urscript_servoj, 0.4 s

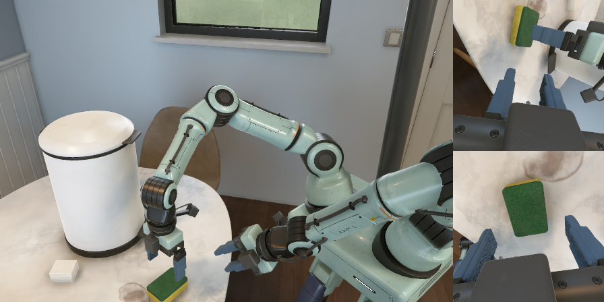R joints 35 44 47 91 -59 65 19, 441 -237 847, 0 0 -100, 23 -97 0, 94. L joints -4 30 24 128 -24 -10 60, 347 -105 921, 33 -69 -64, 22 -61 76, 36. Torso joints 319. Camera 727 399 1570, -52 -70 -49, -80 59 1
servoj([0.6129, 0.7637, 0.8282, 1.5960, -1.0299, 1.1291, 0.3294]) # right
rq_move(0) # right
servoj([-0.0638, 0.5248, 0.4121, 2.2342, -0.4122, -0.1735, 1.0459]) # left
rq_move(158) # left
set_torso([0.319])

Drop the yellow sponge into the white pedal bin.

servoj([0.6027, 0.8169, 0.7883, 1.5912, -1.0719, 1.0830, 0.3479]) # right
